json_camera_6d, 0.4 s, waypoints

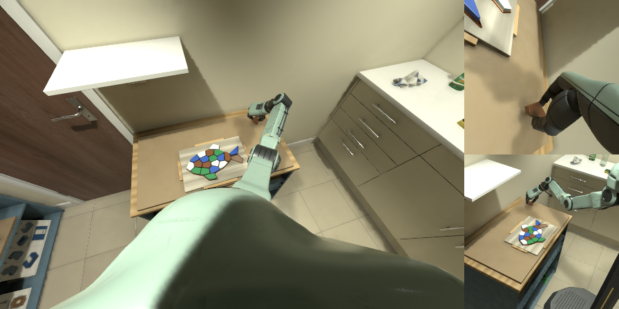R 150 -229 985, 14 15 98, -94 -28 18, 16, tips 20 30 148, 21 79 150, 8 52 81, -13 49 73. Base. Camera 787, 0 -53 -85
{"arm": {"position": [0.150, -0.229, 0.985], "rotation": [-0.303, 0.947, -0.105, -0.943, -0.282, 0.175], "gripper": 0.016, "thumb": [0.020, 0.030, 0.148], "index": [0.021, 0.079, 0.150], "middle": [0.008, 0.052, 0.081], "ring": [-0.013, 0.049, 0.073]}, "base": [0.000, 0.000, 0.000]}

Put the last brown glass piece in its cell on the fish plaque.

{"arm": {"position": [0.136, -0.213, 0.953], "rotation": [-0.471, 0.880, -0.064, -0.856, -0.439, 0.272], "gripper": 0.002, "thumb": [0.021, 0.038, 0.147], "index": [0.022, 0.070, 0.148], "middle": [0.008, 0.053, 0.077], "ring": [-0.013, 0.050, 0.068]}, "base": [0.000, 0.000, 0.000]}
